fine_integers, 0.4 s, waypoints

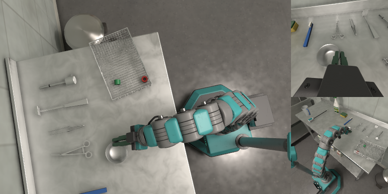R 593 -3 945, 75 -1 -67, -13 -98 -14, 6. Camera 475 -8 1924, -2 -14 -99, -98 21 -1
59285,-304,94501,-27890,2730,-12487,565

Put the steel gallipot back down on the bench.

58201,-581,96501,-27870,2704,-12574,5924
